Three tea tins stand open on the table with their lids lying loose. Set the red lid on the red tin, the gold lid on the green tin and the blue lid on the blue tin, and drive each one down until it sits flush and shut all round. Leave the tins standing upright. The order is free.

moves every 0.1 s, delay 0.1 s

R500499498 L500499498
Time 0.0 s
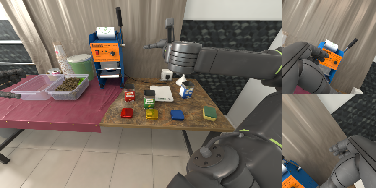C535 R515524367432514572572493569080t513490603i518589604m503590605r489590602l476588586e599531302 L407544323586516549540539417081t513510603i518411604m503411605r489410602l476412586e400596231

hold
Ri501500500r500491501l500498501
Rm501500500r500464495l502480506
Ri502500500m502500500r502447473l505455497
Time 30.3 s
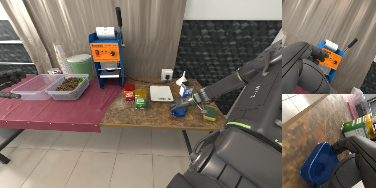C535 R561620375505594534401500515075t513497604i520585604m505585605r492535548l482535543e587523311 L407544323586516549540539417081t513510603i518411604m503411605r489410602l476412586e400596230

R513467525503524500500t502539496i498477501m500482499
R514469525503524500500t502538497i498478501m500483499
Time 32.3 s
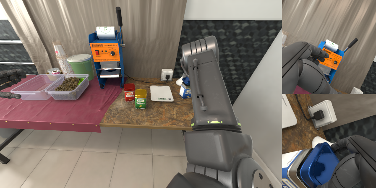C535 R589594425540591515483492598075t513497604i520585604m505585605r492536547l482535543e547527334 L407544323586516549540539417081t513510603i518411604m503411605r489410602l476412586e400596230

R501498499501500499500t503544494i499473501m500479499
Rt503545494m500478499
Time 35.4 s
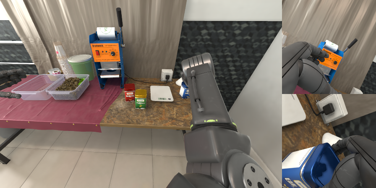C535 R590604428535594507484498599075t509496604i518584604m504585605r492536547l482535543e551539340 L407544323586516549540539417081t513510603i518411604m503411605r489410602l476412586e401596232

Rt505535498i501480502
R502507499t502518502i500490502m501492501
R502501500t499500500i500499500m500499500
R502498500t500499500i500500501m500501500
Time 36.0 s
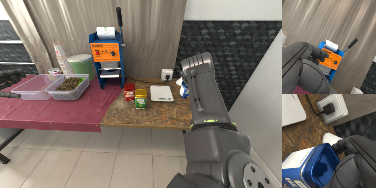C535 R590604427534594506484499599080t509493603i518586604m504586605r492536547l482535543e551539339 L407544323586516549540539417081t513510603i518411604m503411605r489410602l476412586e400596231

Ri500502500m500503500
Rt502496499i501504499m501503500r500500501l500500501
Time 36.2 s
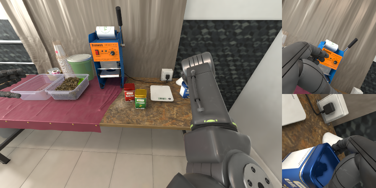C535 R590604427534594506484500599080t509492603i518587604m503587605r492536547l482535543e551539338 L407543323586516549540539417081t513510603i518411604m503411605r489410602l476412586e400596230

Rt503496499i501502500r500498505l500499505
Rt503498500m501501500r500499504
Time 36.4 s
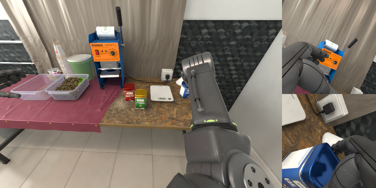C535 R590603427534594506484500599080t509491603i519591604m504589605r492536547l482535543e551539338 L407543323586516549540539417081t513510603i518411604m503411605r489410602l476412586e400596230

Ri501499500l500499502
Rm501500500r500500502l500500501
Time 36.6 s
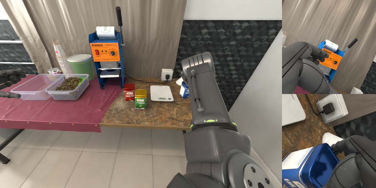C535 R590603427534594506484500599080t512488603i519590604m504590605r492534551l482534547e551539338 L407543323586516549540539417081t513510603i518411604m503411605r489410602l476412586e400596230

R500499497l500500501
hold
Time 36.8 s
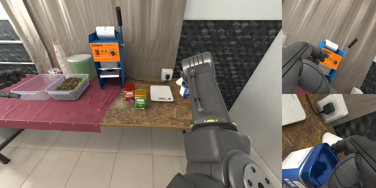C535 R590603427534594506484500599080t512489603i520589604m505590605r492535552l481533547e551539338 L407543323586516549540539417081t513510603i518411604m503411605r489410602l476412586e400596230

Rr500500502l501500501
Rl501500501
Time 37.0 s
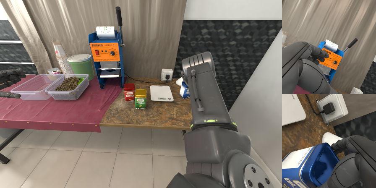C535 R590603427534594506484500599080t512489603i520589604m505590605r492534553l481534548e551538338 L407543323586516549540539417081t513510603i518411604m503411605r489410602l476412586e400596230

Rr500500502
Rl500500501
R500496498
R500484498l500499501
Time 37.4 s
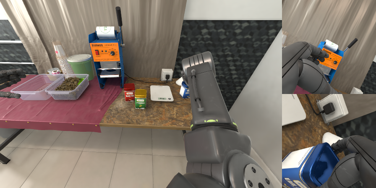C535 R590603427534594506484500599080t512489603i520589604m505590605r492534555l482533549e551538338 L407543323586516549540539417081t513510603i518411604m503411605r489410602l476412586e400596230

R499469496
R497457488
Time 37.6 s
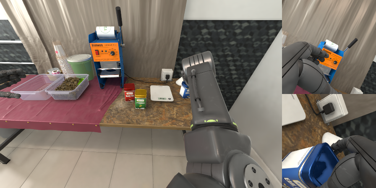C535 R590602427534594506484500599080t512489603i520589604m505590605r492534555l482533550e550538338 L407543323586516549540539417081t513510603i518411604m503411605r489410602l476412586e400596230

R493451478
R490453468
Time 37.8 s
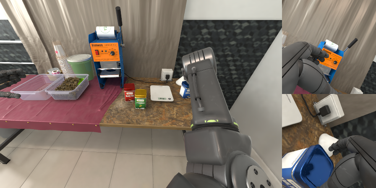C535 R590596426534594506484500599080t512489603i520589604m505590605r492534555l482533550e549533337 L407543323586516549540539417081t513510603i518411604m503411605r489410602l476412586e400596230

R488456461e488444470
R489463461e503447465
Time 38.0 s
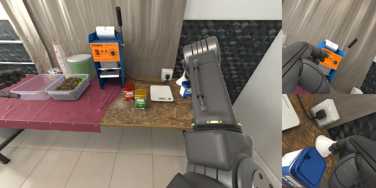C535 R589588422534594506484499599080t512489603i520589604m505590605r492534555l482533550e547525333 L407544323586516549540539417081t513510603i518411604m503411605r489410602l476412586e400596230

R490470466e516455463
R493480477e517471474
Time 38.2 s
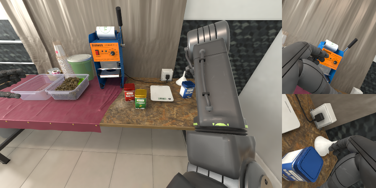C535 R587582416534594506484499599080t512489603i520589604m505590605r492534555l482533550e547515327 L407544323586516549540539417081t513510603i518411604m503411605r489410602l476412586e400596230

Re510486486
hold
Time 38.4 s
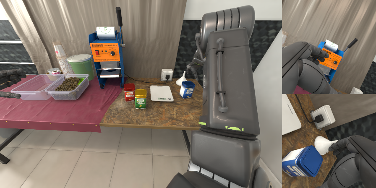C535 R586579412534594506484499599080t512489603i520589604m505590605r492534555l482533550e550509322 L407544323586516549540539417081t513510603i518411604m503411605r489410602l476412586e400596230

hold
hold
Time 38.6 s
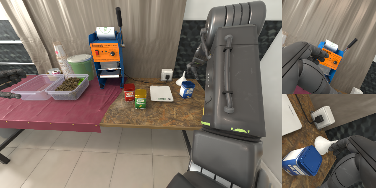C535 R585578410534594506484499599080t512489603i520589604m505590605r492534555l482533550e551508321 L407544323586516549540539417081t513510603i518411604m503411605r489410602l476412586e400596230

R500498498
hold
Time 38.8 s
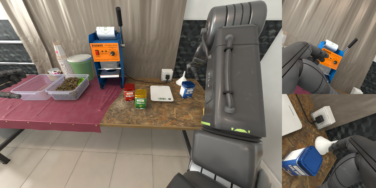C535 R585578410534594506484500599080t512489603i520589604m505590605r492534555l482533550e551508320 L407544323586516549540539417081t513510603i518411604m503411605r489410602l476412586e400596230

hold
hold
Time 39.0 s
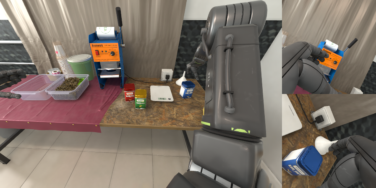C535 R585577410534594506484500599080t512489603i520589604m505590605r492534555l482533550e551508321 L407544323586516549540539417081t513510603i518411604m503411605r489410602l476412586e400596230

hold
hold
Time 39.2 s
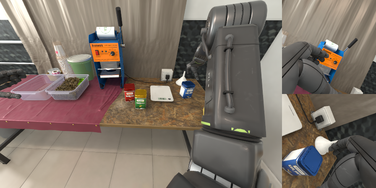C535 R585577410534594506484500599080t512489603i520589604m505590605r492534555l482533550e551508321 L407544323586516549540539417081t513510603i518411604m503411605r489410602l476412586e400596230

hold
hold
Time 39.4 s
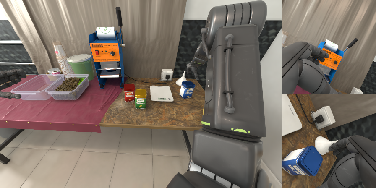C535 R585577410534594506484500599080t512489603i520589604m505590605r492534555l482533550e551508321 L407544323586516549540539417081t513510603i518411604m503411605r489410602l476412586e400596230

hold
hold
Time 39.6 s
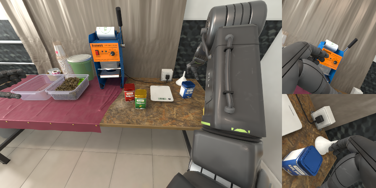C535 R585577410534594506484500599080t512489603i520589604m505590605r492534555l482533550e551508321 L407544323586516549540539417081t513510603i518411604m503411605r489410602l476412586e400596230

done
